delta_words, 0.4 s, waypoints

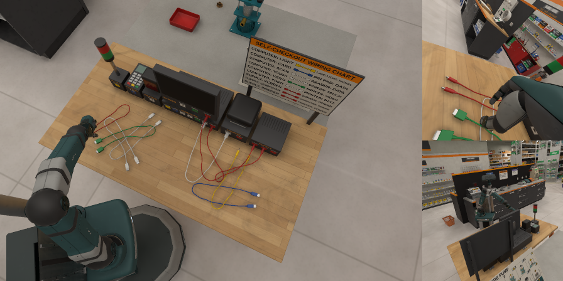R -544 1130 468, 4 100 0, -28 1 96, 18, tips 15 24 124, 15 70 125, 7 43 74. Base. Camera 2088, 0 94 35, 100 0 0

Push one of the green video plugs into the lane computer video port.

R left 8 down 34 near 4 tipaway 2 ccw 6 tipright 4 close 1t500500500i500500500m500500501 B500500500
